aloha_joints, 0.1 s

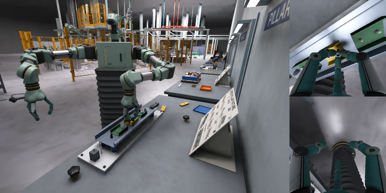R joints 88 50 -101 84 -117 92 -10, 542 -352 135, 0 1 -100, -96 -29 0, 69, tips 0 -42 147, 37 21 147, -37 21 146. L joints 72 31 -84 93 -138 105 -1, 517 145 96, 0 -1 -100, 87 -50 0, 12, tips 0 15 146, 12 -6 145, -12 -6 146. Torso joints 449. Base. Camera 1256 218 492, -94 2 -33, 2 100 1
[1.262, 0.537, -1.474, 1.619, -2.410, 1.827, -0.025, 0.08, 0.000, 0.015, 0.146, 0.012, -0.006, 0.145, -0.012, -0.006, 0.146, 1.527, 0.877, -1.763, 1.466, -2.048, 1.598, -0.172, 0.48, 0.000, -0.042, 0.147, 0.037, 0.021, 0.147, -0.037, 0.021, 0.146, 0.449, 0.000, 0.000, 0.000]

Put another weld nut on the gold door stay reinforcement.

[1.247, 0.536, -1.476, 1.613, -2.417, 1.813, -0.022, 0.00, 0.000, 0.006, 0.142, 0.002, 0.000, 0.139, -0.004, 0.001, 0.141, 1.527, 0.877, -1.763, 1.466, -2.048, 1.598, -0.172, 0.48, 0.000, -0.043, 0.146, 0.037, 0.021, 0.147, -0.037, 0.022, 0.146, 0.449, 0.000, 0.000, 0.000]
